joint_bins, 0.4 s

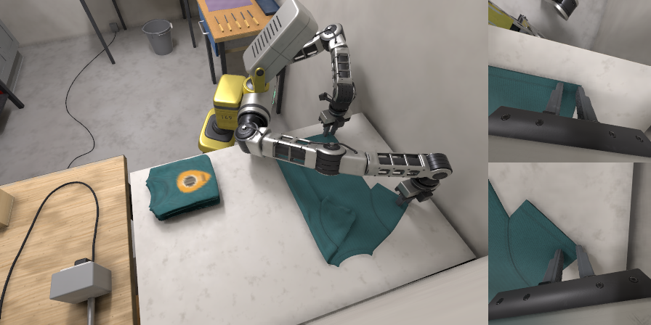R joints 108 24 -118 31 -66 92 -113, 611 -329 15, 2 -3 -100, 89 46 1, 24. L joints 119 5 -101 95 118 -80 23, 357 -55 14, 0 -1 -100, 88 47 0, 24. Torso joints 147. Base. Camera 165 -817 856, -13 55 -83, 98 18 -3

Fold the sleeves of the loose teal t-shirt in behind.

129 131 128 133 128 128 130 35 129 126 128 129 128 129 132 36 128 128 128 128
